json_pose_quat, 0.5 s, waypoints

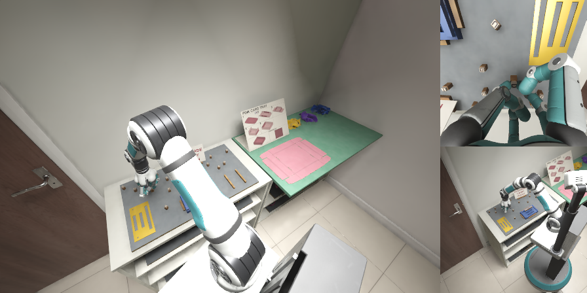R 605 21 102, -1 2 -100, 94 33 0, 29, tips 0 28 100, 25 -8 109, 8 9 146, -16 22 108, -10 -5 146. Base. Camera 1 127 854, 51 -53 -67, -72 -69 0
{"arm": {"position": [0.605, 0.021, 0.102], "rotation": [0.008, -0.578, -0.816, -0.006], "gripper": 0.029, "thumb": [0.000, 0.028, 0.100], "index": [0.025, -0.008, 0.109], "middle": [0.008, 0.009, 0.146], "ring": [-0.016, 0.022, 0.108], "little": [-0.010, -0.005, 0.146]}, "base": [0.000, 0.000, 0.000]}

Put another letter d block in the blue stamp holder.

{"arm": {"position": [0.530, -0.051, 0.102], "rotation": [0.009, -0.183, -0.983, -0.013], "gripper": 0.014, "index": [0.026, -0.008, 0.109], "middle": [0.001, 0.003, 0.141], "ring": [-0.016, 0.022, 0.109], "little": [-0.002, 0.000, 0.140]}, "base": [0.000, -0.001, 0.000]}
